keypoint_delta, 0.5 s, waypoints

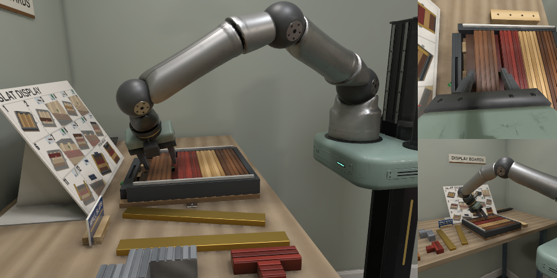R -134 240 768, 8 80 60, 98 -16 9, 61. Base. Camera 1150, -1 23 97, 100 3 0

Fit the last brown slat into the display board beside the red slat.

R514500507502500500502498500
